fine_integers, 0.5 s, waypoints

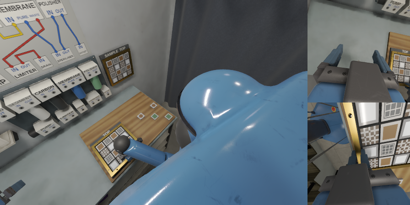R 317 -91 66, 0 0 -100, 100 -1 0, 15. L 491 330 269, 60 0 -80, 0 -100 0, 94. Base. Camera 82 -56 820, 43 -46 -77, -73 -68 0
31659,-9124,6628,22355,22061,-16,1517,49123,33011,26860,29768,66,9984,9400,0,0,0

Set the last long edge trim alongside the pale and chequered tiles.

31690,-9121,5956,22364,22056,-9,17,49133,33013,26854,29768,67,9984,9400,4,18,6
